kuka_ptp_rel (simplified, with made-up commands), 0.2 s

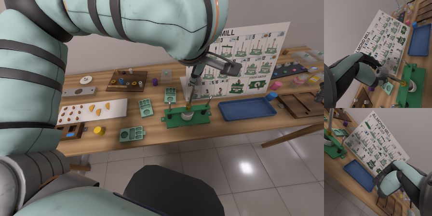R joints 103 109 -74 128 119 -69 42, 442 -298 231, -2 -1 -100, 92 39 -2, 0, tips 18 37 68, 14 41 104, 5 37 62. L joints 115 50 -70 123 109 -108 123, 442 13 237, 3 0 -100, -98 18 -3, 29, tips 15 -20 104, 20 -63 105, 5 -61 105. Torso joints 185. Base. Head 17 46. Camera 172 22 469, 51 21 -84, 29 -96 -6

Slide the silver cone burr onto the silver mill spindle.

L: PTP_REL {A1 -0.53, A2 0.00, A3 -0.10, A4 0.65, A5 -0.65, A6 0.32, A7 0.01}
L: GRIP(14.6)
